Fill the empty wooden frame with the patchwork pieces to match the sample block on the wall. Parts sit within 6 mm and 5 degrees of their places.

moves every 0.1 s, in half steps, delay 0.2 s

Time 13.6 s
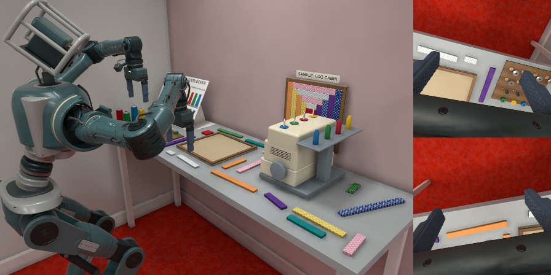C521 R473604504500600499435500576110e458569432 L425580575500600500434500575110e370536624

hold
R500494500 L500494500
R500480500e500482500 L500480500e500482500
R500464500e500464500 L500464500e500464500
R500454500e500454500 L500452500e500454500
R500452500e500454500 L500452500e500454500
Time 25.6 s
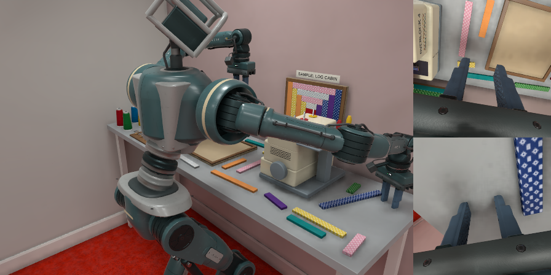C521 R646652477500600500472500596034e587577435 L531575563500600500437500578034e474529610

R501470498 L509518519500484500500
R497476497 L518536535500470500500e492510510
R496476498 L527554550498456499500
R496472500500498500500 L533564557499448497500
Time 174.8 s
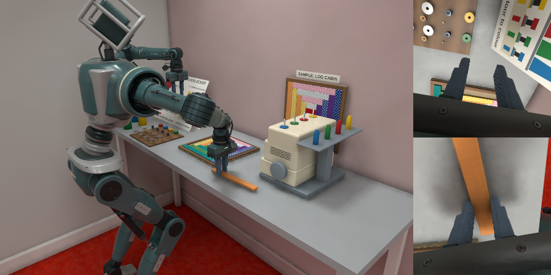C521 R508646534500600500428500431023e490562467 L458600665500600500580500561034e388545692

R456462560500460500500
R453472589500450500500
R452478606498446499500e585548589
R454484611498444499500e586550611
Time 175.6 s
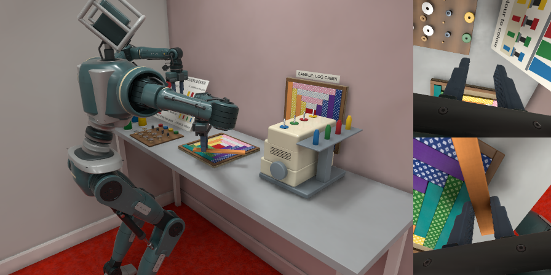C521 R490636571500600499489499401023e513576500 L458600665500600500580500561034e388545692

R474504621502442501500
R477506618501444498500
R481506613501446498500
R483506599502452501500e492496598
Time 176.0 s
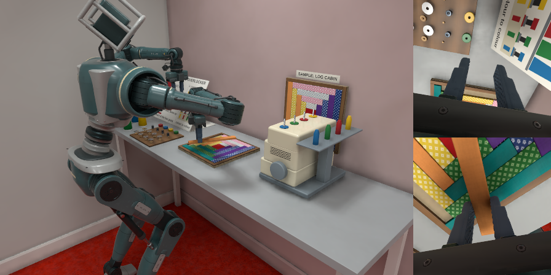C521 R484636597500600499532499405023e518581530 L458600665500600500580500561034e388545692

R485504583502458501500
R488502556502470501500
R494500526502486501500
R500500506
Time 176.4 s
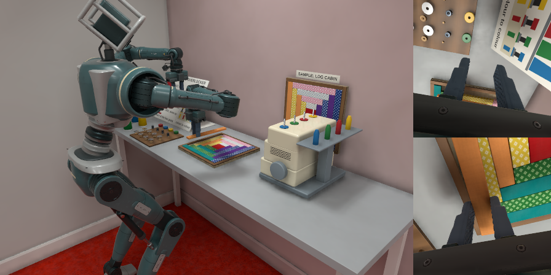C521 R481637614500600499558500418023e516580545 L458600665500600500580500561034e388546692

hold
hold
R501522498501500498500
R503544499502500496500
R503542499
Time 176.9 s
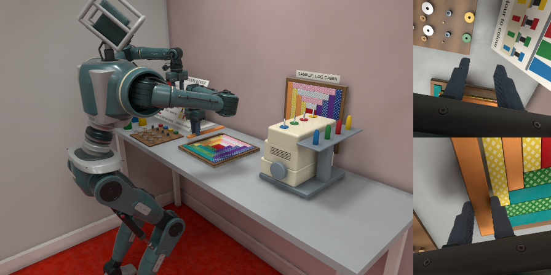C521 R481638616500600500560501420023e515581548 L458600665500600500580500561034e388546692

R500526500501500498500
R498514499
R499508497
R499506493
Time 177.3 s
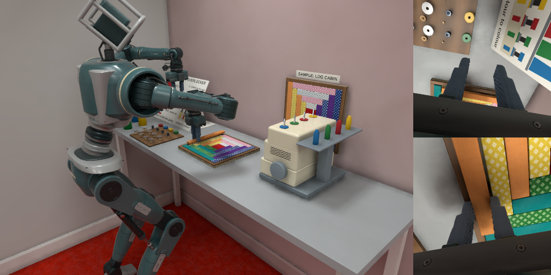C521 R481645615502600501561500420023e514584547 L458600665500600500580500561034e388546692

R498506488
hold
R500508496498498499500
hold
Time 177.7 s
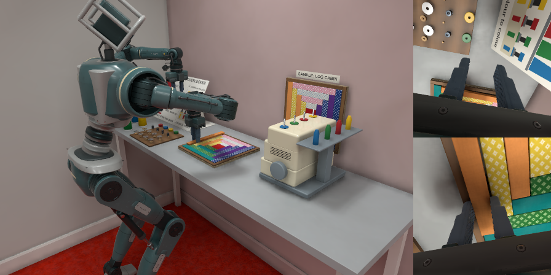C521 R481646614501600501561500420023e515585546 L458600665500600500580500561034e388546692

hold
hold
R501494503499500502500
R501486507500500500500
R502486512
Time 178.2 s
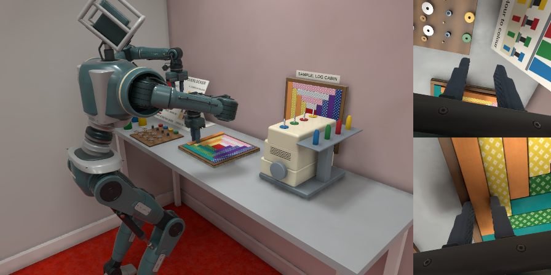C521 R481646614502600501561500421023e515585546 L458600665500600500580500561034e388546692

R502490512499500502500
R501500507
R501508503
R500510500
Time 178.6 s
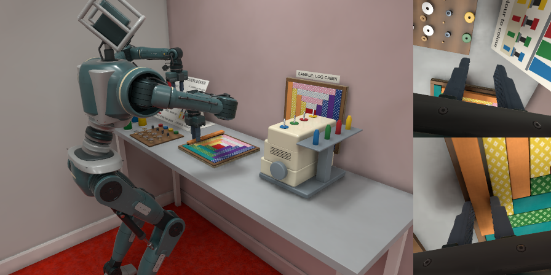C521 R481644616501600501561500421023e514584548 L458600665500600500580500561034e388546692

R499506497
R497504490
R498504484
R498506488
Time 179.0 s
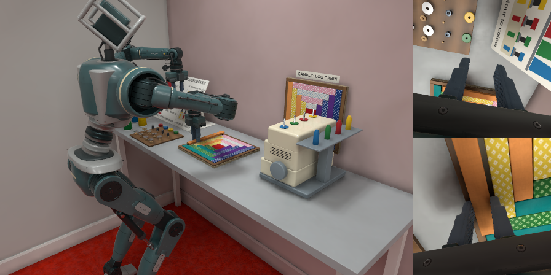C521 R481646616501600501561500421023e514584548 L458600665500600500580500561034e388546692

R500506496500498500500
hold
R498502499
hold
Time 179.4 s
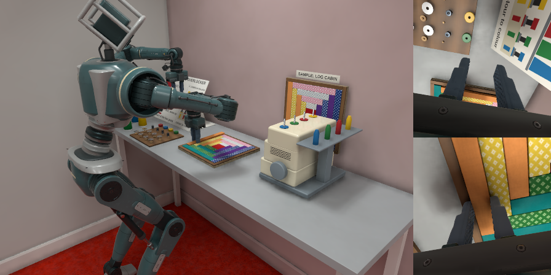C521 R481646614502600501561500421023e515585546 L458600665500600500580500561034e388546692

hold
hold
R497496501
R497492501
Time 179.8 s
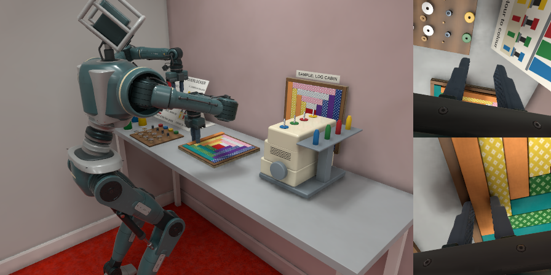C521 R481646614502600501561500421023e515585546 L458600665500600500580500561034e388546692

R498492504
R498496506
R498500504499500502500
R500502500
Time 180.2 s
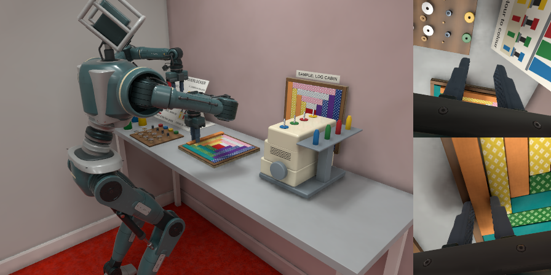C521 R480645614501600501561500421023e515584547 L458600665500600500580500561034e388546692

R501504498497500501500
R502502496
R502500494
R504500495
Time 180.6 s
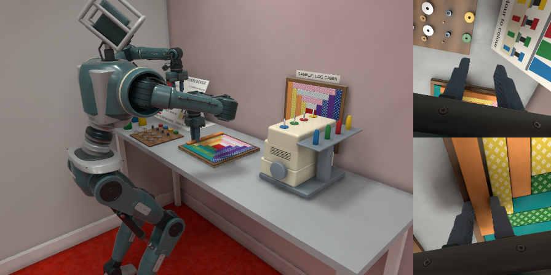C521 R480646614500600499561500421023e514585547 L458600665500600500580500561034e388546692

R501502498
R500504500
R500504500
hold
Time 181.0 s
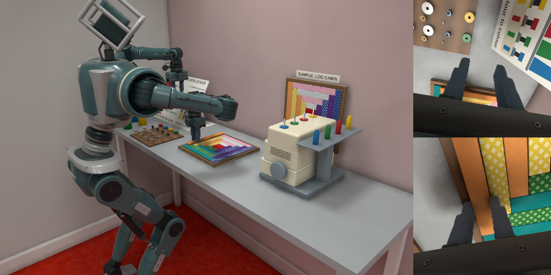C521 R481646614500600499561500421023e515585547 L458600665500600500580500561034e388546692

hold
R500500500500500500511
hold
hold
hold
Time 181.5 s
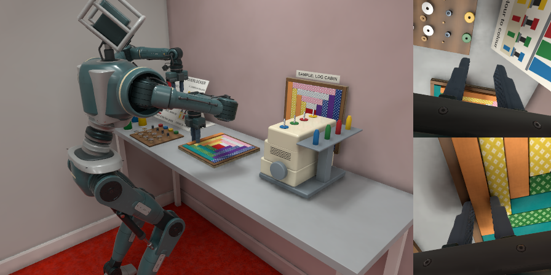C521 R481646614499600499561500421027e515585547 L458600665500600500580500561034e388546692

R500492500
R499480502
R507462505
R518446508
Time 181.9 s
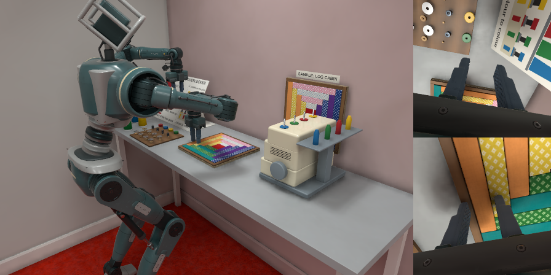C521 R481646614499600499561500421034e515585547 L458600665500600500580500561034e388546692

R539428512
R559416515
R573408517
R577404519
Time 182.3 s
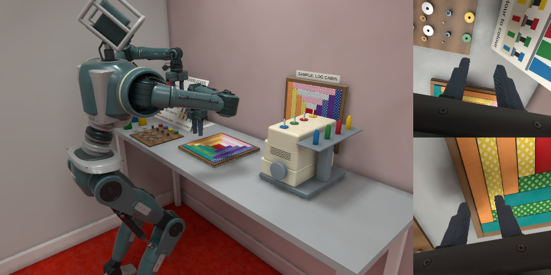C521 R486632616500600499561500421034e517576546 L458600665500600500580500561034e388546692

R576402520
R573398522501500498500e501442509 Le500498500
R570402520e498442514 Le500498500
R565406520e494444515
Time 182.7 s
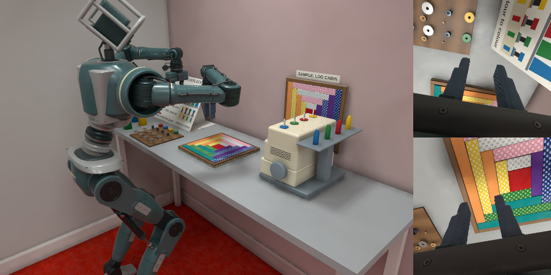C521 R503611620499600499561500421034e518565547 L458600665500600500580500561034e388545692

R559420520e491438518
R553434518e489446515
R539458512
R517484505
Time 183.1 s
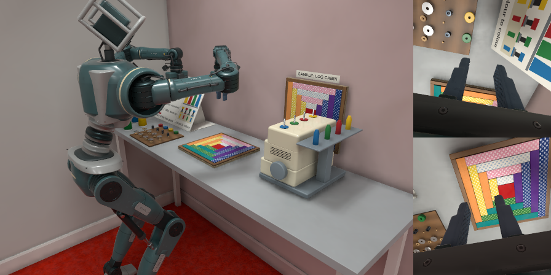C521 R517592625500600500561500421034e516553551 L458600665500600500580500561034e388545692

hold
R499500502502500501500
hold
R500500500
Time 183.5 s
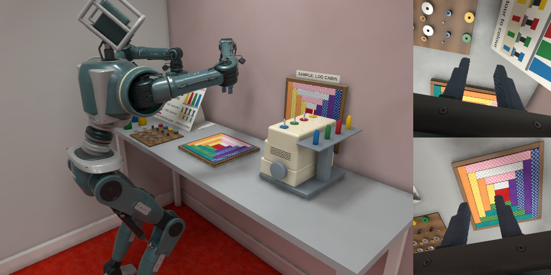C521 R521589626500600499561500421034e515551552 L458600665500600500580500561034e388545692

hold
hold
hold
hold
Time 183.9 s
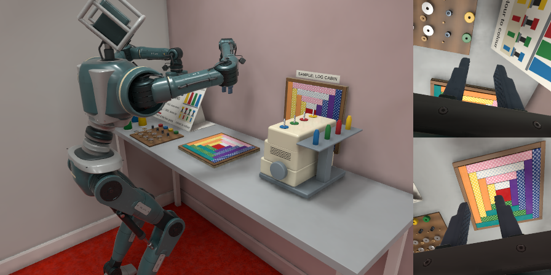C521 R521589626500600500561500421034e515551552 L458600665500600500580500561034e388545692

hold
hold
hold
hold
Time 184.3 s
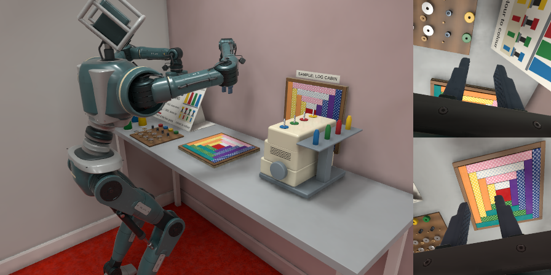C521 R521589626500600500561500421034e515551552 L458600665500600500580500561034e388545692

done
